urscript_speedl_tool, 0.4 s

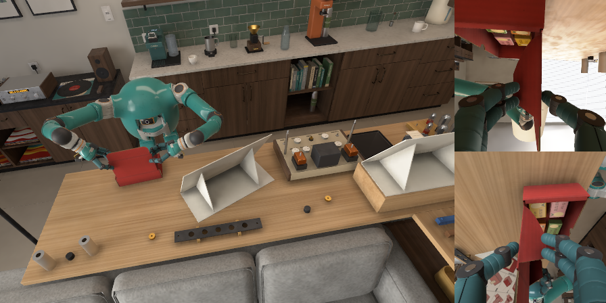R -598 829 843, 53 84 11, -22 0 98, 30, tips 0 -24 146, 12 23 147, -12 23 147. L -417 839 885, -94 26 -22, 23 0 -97, 30, tips 0 24 145, 12 -23 147, -12 -23 147. Base. Camera 1854, -5 68 73, 100 7 0

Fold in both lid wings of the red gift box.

speedl(in_tool([-0.011, -0.009, 0.006, 0.00, 0.00, 0.00]), a=5) # right
rq_move(207) # right
set_thumb([0.000, 0.005, 0.001]) # right
set_index([0.000, -0.020, 0.001]) # right
set_middle([0.000, 0.000, 0.000]) # right
speedl(in_tool([-0.003, 0.010, 0.012, 0.00, 0.00, 0.00]), a=5) # left
rq_move(207) # left
set_thumb([0.000, -0.004, 0.000]) # left
set_index([0.000, 0.019, 0.000]) # left
set_middle([0.000, 0.000, 0.000]) # left
set_base([0.000, 0.000, 0.000])
